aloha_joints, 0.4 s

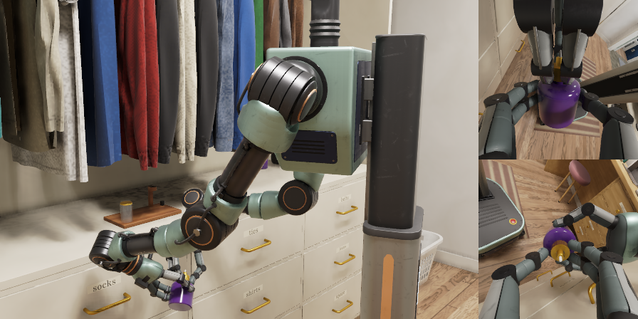R joints 10 -8 76 40 -98 -59, 423 -17 731, -22 72 -65, 54 65 54, 30, tips 0 -24 145, 12 23 146, -12 24 147. L joints 26 -8 48 33 -105 3, 417 21 708, -52 -57 -64, -84 21 50, 53, tips 0 36 145, 12 -34 146, -12 -34 146. Torso joints 695. Base. Camera -173 1046 1298, 37 -91 -20, -92 -38 0
[0.457, -0.141, 0.831, 0.570, -1.838, 0.059, 0.42, 0.000, 0.036, 0.145, 0.012, -0.034, 0.146, -0.012, -0.034, 0.146, 0.171, -0.134, 1.333, 0.693, -1.718, -1.023, 0.24, 0.000, -0.024, 0.145, 0.012, 0.023, 0.146, -0.012, 0.024, 0.147, 0.695, 0.000, 0.000, 0.000]

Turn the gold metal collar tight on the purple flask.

[0.457, -0.140, 0.832, 0.571, -1.839, 0.060, 0.30, 0.000, -0.002, 0.132, 0.012, -0.001, 0.135, -0.012, 0.000, 0.135, 0.178, -0.131, 1.323, 0.698, -1.714, -1.950, 0.24, 0.000, -0.023, 0.145, 0.012, 0.022, 0.146, -0.012, 0.023, 0.147, 0.695, 0.000, 0.000, 0.000]
